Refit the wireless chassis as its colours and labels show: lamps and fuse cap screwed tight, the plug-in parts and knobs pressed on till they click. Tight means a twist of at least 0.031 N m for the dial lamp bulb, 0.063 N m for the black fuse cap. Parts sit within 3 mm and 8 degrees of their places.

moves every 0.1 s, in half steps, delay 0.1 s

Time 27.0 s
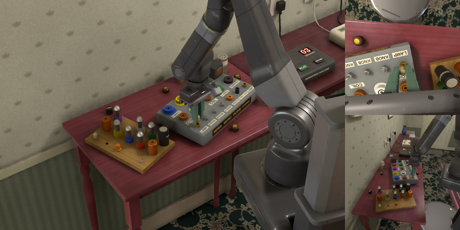C539 R512787597500600500427500432013e530643564

R500506497
R500506500
R501506501
R503508500
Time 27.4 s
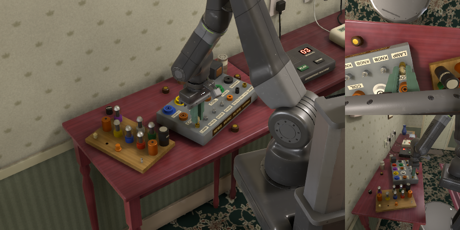C539 R512788597500600500427500432013e529644565

hold
hold
R501500501500546500500
R501500501500592500500
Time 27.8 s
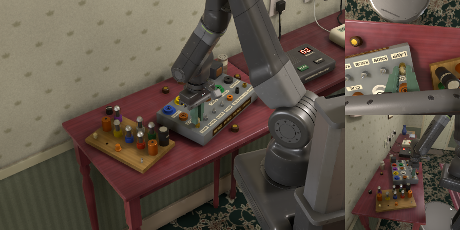C539 R512789596500600500424500436013e529644566

R503500500501608499500
R503500500501608499500
R503500500500608500500
R503500500500610500500
